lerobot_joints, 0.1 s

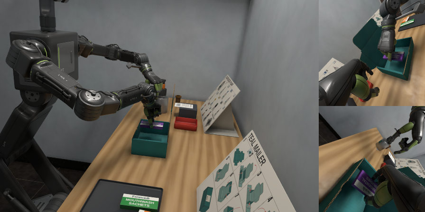R joints 65 18 -77 84 74 -53 -37, 505 61 895, 25 0 -97, -3 100 0, 30, tips 14 14 124, 14 74 125, 7 45 63, -11 43 56, -22 42 51. L joints 59 68 -64 116 73 -47 8, 478 225 982, 11 -9 -99, -77 62 -14, 25, tips 15 -19 124, 16 -75 125, 6 -43 74, -10 -40 67, -22 -39 60. Torso joints 457. Base. Camera 634 -1111 1394, -8 94 -32, 99 12 8
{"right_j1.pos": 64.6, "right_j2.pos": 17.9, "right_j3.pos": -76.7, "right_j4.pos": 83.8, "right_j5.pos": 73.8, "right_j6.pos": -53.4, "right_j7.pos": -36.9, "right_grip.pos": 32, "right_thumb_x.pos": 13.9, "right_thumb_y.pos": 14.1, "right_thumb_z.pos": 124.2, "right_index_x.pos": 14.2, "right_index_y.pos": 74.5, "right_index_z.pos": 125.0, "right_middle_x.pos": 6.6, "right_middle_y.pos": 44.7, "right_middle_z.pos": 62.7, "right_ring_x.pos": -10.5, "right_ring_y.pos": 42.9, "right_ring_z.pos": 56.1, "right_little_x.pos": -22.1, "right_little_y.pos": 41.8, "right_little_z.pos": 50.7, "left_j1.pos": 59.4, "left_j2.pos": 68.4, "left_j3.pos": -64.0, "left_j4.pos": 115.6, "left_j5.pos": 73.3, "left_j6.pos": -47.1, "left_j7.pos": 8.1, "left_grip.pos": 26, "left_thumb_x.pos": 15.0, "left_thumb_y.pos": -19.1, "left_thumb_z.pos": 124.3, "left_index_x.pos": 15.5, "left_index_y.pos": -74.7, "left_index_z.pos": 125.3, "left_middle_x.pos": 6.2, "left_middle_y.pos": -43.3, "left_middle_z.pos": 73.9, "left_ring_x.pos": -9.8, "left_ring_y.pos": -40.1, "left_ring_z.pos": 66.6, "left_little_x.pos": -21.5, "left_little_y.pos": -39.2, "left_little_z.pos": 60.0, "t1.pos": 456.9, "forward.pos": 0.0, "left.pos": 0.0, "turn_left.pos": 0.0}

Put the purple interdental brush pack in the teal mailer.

{"right_j1.pos": 60.4, "right_j2.pos": 16.0, "right_j3.pos": -77.5, "right_j4.pos": 78.0, "right_j5.pos": 73.2, "right_j6.pos": -49.1, "right_j7.pos": -41.9, "right_grip.pos": 16, "right_thumb_x.pos": 15.4, "right_thumb_y.pos": 37.2, "right_thumb_z.pos": 120.2, "right_index_x.pos": 17.1, "right_index_y.pos": 53.1, "right_index_z.pos": 120.2, "right_middle_x.pos": 6.6, "right_middle_y.pos": 44.8, "right_middle_z.pos": 62.7, "right_ring_x.pos": -10.7, "right_ring_y.pos": 43.1, "right_ring_z.pos": 56.1, "right_little_x.pos": -21.7, "right_little_y.pos": 41.8, "right_little_z.pos": 50.7, "left_j1.pos": 59.4, "left_j2.pos": 68.3, "left_j3.pos": -64.0, "left_j4.pos": 115.7, "left_j5.pos": 73.2, "left_j6.pos": -47.2, "left_j7.pos": 8.1, "left_grip.pos": 26, "left_thumb_x.pos": 14.9, "left_thumb_y.pos": -18.5, "left_thumb_z.pos": 124.3, "left_index_x.pos": 15.5, "left_index_y.pos": -74.7, "left_index_z.pos": 125.3, "left_middle_x.pos": 6.2, "left_middle_y.pos": -43.2, "left_middle_z.pos": 73.8, "left_ring_x.pos": -9.8, "left_ring_y.pos": -40.1, "left_ring_z.pos": 66.6, "left_little_x.pos": -21.0, "left_little_y.pos": -38.4, "left_little_z.pos": 59.2, "t1.pos": 457.0, "forward.pos": 0.0, "left.pos": 0.0, "turn_left.pos": 0.0}
